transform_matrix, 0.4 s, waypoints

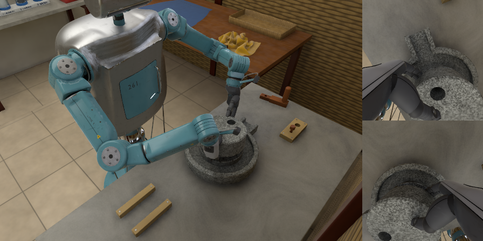R 495 27 144, -22 87 -44, 12 -42 -90, 74, tips 15 24 124, 22 116 120, 4 110 125. L 459 155 140, 24 -89 -40, 10 -38 92, 92, tips 15 0 124, 21 -107 123, 4 -108 125. Base. Camera 788 -561 863, -45 57 -69, 79 61 -1
right matrix: 0.967 0.120 -0.223 0.495 0.253 -0.421 0.871 0.027 0.011 -0.899 -0.438 0.144; gripper: 0.074; thumb: 0.015 0.024 0.124; index: 0.022 0.116 0.120; middle: 0.004 0.110 0.125
left matrix: 0.966 0.102 0.238 0.459 0.259 -0.383 -0.887 0.155 0.000 0.918 -0.396 0.140; gripper: 0.092; thumb: 0.015 0.000 0.124; index: 0.021 -0.107 0.123; middle: 0.004 -0.108 0.125
base: 0.000 0.000 0.000

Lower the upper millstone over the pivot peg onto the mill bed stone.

right matrix: 0.965 0.133 -0.225 0.493 0.260 -0.417 0.871 0.031 0.022 -0.899 -0.437 0.153; gripper: 0.059; thumb: 0.016 0.033 0.123; index: 0.021 0.096 0.127; middle: 0.004 0.101 0.126
left matrix: 0.965 0.104 0.239 0.455 0.261 -0.396 -0.880 0.167 0.003 0.912 -0.410 0.143; thumb: 0.015 0.001 0.124; index: 0.021 -0.105 0.124; middle: 0.004 -0.106 0.126
